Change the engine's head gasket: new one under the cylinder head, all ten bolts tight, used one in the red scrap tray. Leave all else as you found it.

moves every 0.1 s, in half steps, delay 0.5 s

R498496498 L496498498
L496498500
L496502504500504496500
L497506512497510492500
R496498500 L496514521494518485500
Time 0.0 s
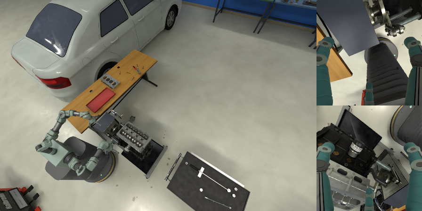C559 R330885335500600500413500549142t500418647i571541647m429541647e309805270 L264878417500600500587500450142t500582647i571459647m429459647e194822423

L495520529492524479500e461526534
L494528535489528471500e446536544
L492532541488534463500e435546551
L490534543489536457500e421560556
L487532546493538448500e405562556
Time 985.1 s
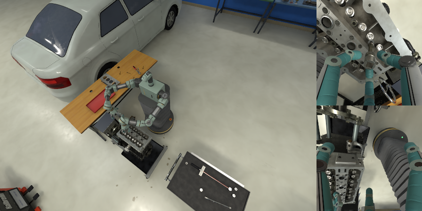C559 R333871442514599505575486564142t500418646i571541647m429541647e315824508 L366880389490598485430483430031t500524647i520488647m480488647e439846400

Lt500471482i467520472m533519473
Lt500474485i471518477m529518477
Lt500477487i474517480m526516481
Lt500479489i476516482m524516483
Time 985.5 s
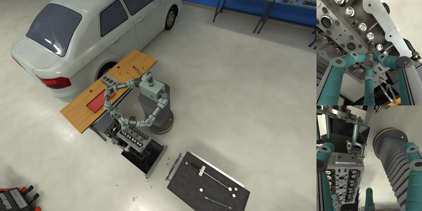C559 R333871442514599505575486564142t500418646i571541647m429541647e315824508 L366880389490598485430483430018t500518646i514491646m486492646e439846400

Lt500480489i477516483m523515484
Lt500481490i478515484m522515485
L504496502500498500500t500482490i479514485m521514485
R500498500 L502496502502486502500m520514486
R498498500 L502496502502472504500t500482491i480514486
L500496500505460506500
L500496500505456508500
R502496502 L500496498505456508500
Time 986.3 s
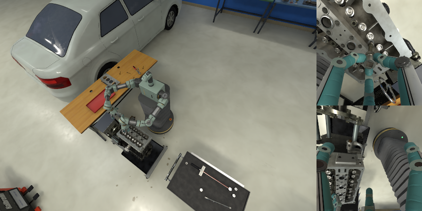C559 R333871442514599505575486564142t500418646i571541647m429541647e315824508 L366880389490598485430483430016t500517646i513491646m487492645e439846400

L502496498503458508500
L502496498505458506500m520513487
L502494500505460506500i481514487m519513487
L502486502502472504500t500482491
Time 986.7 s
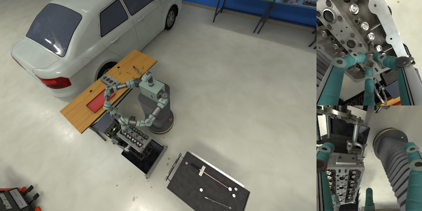C559 R333871442514599505575486564142t500418646i571541647m429541647e315824508 L366880389491598485443482420017t500518646i513492646m487492645e438845400

L505474506
L507456507
L503444514
L475454529i482514487m518513488
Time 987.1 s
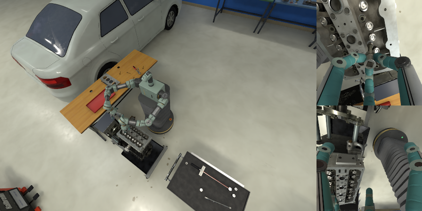C559 R333871442514599505575486564142t500418646i571541647m429541647e315824508 L365880389491598485469483406017t500518646i513492646m487492645e439843400

L441472548
L412490563
L408496564
L436504545
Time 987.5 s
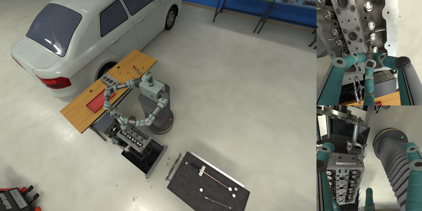C559 R332871442514599505575486564142t500418646i571541647m429541647e315824508 L366876389491598485475483405017t500518646i513492646m487492645e439840399

L472508521
L498506502500498502500
L508502497
hold
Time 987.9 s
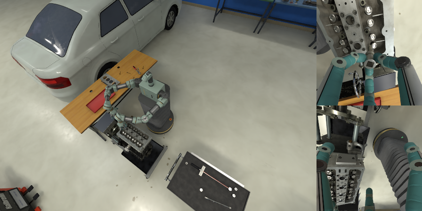C559 R333871442514599505575486564142t500418646i571541647m429541647e315824508 L355872397491598485475483405017t500518646i513492646m487492645e430834406

Lt500482491i483514488m517513489
hold
hold
hold
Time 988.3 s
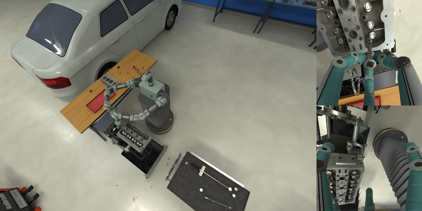C559 R332871442514599505575486564142t500418646i571541647m429541647e315824508 L348873401491598485475483405017t500518646i513492646m487492645e422834413

R506496499
R508496499
hold
hold
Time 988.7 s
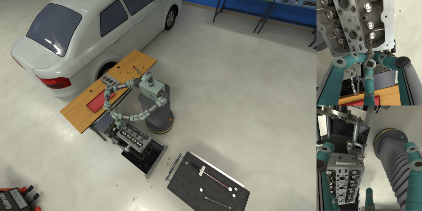C559 R332871442514599505575486564142t500418646i571541647m429541647e315824508 L348873401491598485476483404017t500518646i513492646m487493645e422834413

hold
L502504504498500498500
L500512504
L500512504498500498500i484514489
